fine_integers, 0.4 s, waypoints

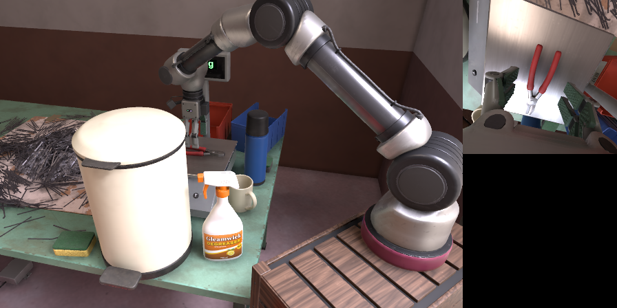R 923 102 165, 0 -1 -100, 72 -70 1, 84. Camera -8 550 728, 72 -46 -52, -53 -85 1
92293,10177,16521,28881,12209,5,8404

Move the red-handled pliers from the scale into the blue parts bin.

92348,10196,13205,28934,12085,-11,8407
